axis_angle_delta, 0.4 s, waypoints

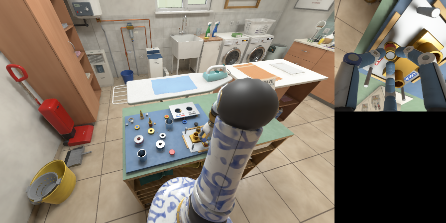R 358 -197 69, 1 -1 -100, 99 12 1, 22, tips 0 -18 146, 18 9 147, -16 9 147. Base. Camera 20 130 686, 71 -18 -68, -25 -97 0

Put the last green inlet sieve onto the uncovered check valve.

position: 0.3 0.4 1.1; rotation: 0.01 0.00 1.00 1.0; gripper: 2.9; thumb: 0.0 -0.5 0.0; index: 0.3 0.3 0.0; middle: -0.4 0.2 0.0
base: 0.0 0.0 0.0
